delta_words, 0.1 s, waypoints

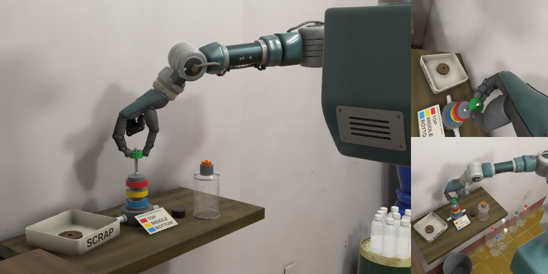R -149 249 1154, -3 100 1, -100 -3 -6, 22, tips 15 29 124, 23 66 125, 6 67 125, -10 43 56, -22 42 51. Base. Camera 412, 0 19 98, 100 0 0

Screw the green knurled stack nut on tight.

R down 33 tipaway 0 close 15t501513497i499494499m500492497r500500500l500500500 B500500500
